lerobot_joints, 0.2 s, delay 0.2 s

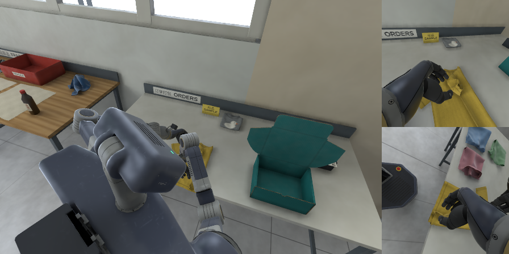R joints -35 52 -24 74 28 -114 -33, 367 136 102, 7 -46 -88, -12 88 -47, 25, tips 15 27 124, 21 67 125, 4 67 125, -13 67 121, -28 69 109. L joints 76 90 -113 103 61 -17 84, 531 270 110, 24 -60 -76, -93 -38 1, 32, tips 15 -23 124, 21 -70 126, 4 -70 125, -13 -71 121, -28 -73 109. Torso joints 546. Base. Camera -56 -237 923, 58 48 -66, 67 -75 4
{"right_j1.pos": -34.6, "right_j2.pos": 51.9, "right_j3.pos": -23.9, "right_j4.pos": 74.1, "right_j5.pos": 27.5, "right_j6.pos": -113.7, "right_j7.pos": -33.2, "right_grip.pos": 26, "right_thumb_x.pos": 14.9, "right_thumb_y.pos": 27.0, "right_thumb_z.pos": 124.4, "right_index_x.pos": 21.0, "right_index_y.pos": 66.6, "right_index_z.pos": 125.3, "right_middle_x.pos": 4.2, "right_middle_y.pos": 66.6, "right_middle_z.pos": 125.4, "right_ring_x.pos": -12.8, "right_ring_y.pos": 66.7, "right_ring_z.pos": 121.2, "right_little_x.pos": -27.9, "right_little_y.pos": 68.8, "right_little_z.pos": 109.3, "left_j1.pos": 76.3, "left_j2.pos": 90.2, "left_j3.pos": -113.4, "left_j4.pos": 102.6, "left_j5.pos": 60.6, "left_j6.pos": -16.5, "left_j7.pos": 83.5, "left_grip.pos": 34, "left_thumb_x.pos": 15.2, "left_thumb_y.pos": -23.0, "left_thumb_z.pos": 124.2, "left_index_x.pos": 20.9, "left_index_y.pos": -70.4, "left_index_z.pos": 125.6, "left_middle_x.pos": 4.0, "left_middle_y.pos": -70.4, "left_middle_z.pos": 125.2, "left_ring_x.pos": -12.6, "left_ring_y.pos": -70.8, "left_ring_z.pos": 121.4, "left_little_x.pos": -27.8, "left_little_y.pos": -73.0, "left_little_z.pos": 109.3, "t1.pos": 545.9, "forward.pos": 0.0, "left.pos": 0.0, "turn_left.pos": 0.0}

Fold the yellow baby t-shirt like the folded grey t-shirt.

{"right_j1.pos": -32.2, "right_j2.pos": 47.9, "right_j3.pos": -19.2, "right_j4.pos": 75.0, "right_j5.pos": 30.9, "right_j6.pos": -102.2, "right_j7.pos": -36.0, "right_grip.pos": 26, "right_thumb_x.pos": 14.8, "right_thumb_y.pos": 26.7, "right_thumb_z.pos": 124.7, "right_index_x.pos": 20.7, "right_index_y.pos": 67.1, "right_index_z.pos": 125.3, "right_middle_x.pos": 4.4, "right_middle_y.pos": 67.3, "right_middle_z.pos": 125.1, "right_ring_x.pos": -12.8, "right_ring_y.pos": 66.8, "right_ring_z.pos": 121.2, "right_little_x.pos": -27.8, "right_little_y.pos": 68.9, "right_little_z.pos": 109.3, "left_j1.pos": 76.3, "left_j2.pos": 90.2, "left_j3.pos": -113.4, "left_j4.pos": 102.6, "left_j5.pos": 60.7, "left_j6.pos": -16.5, "left_j7.pos": 83.5, "left_grip.pos": 34, "left_thumb_x.pos": 15.2, "left_thumb_y.pos": -23.5, "left_thumb_z.pos": 123.9, "left_index_x.pos": 20.9, "left_index_y.pos": -70.5, "left_index_z.pos": 125.5, "left_middle_x.pos": 4.0, "left_middle_y.pos": -69.7, "left_middle_z.pos": 125.1, "left_ring_x.pos": -12.7, "left_ring_y.pos": -70.7, "left_ring_z.pos": 121.4, "left_little_x.pos": -27.2, "left_little_y.pos": -73.4, "left_little_z.pos": 109.3, "t1.pos": 545.9, "forward.pos": -0.1, "left.pos": 0.1, "turn_left.pos": 0.0}
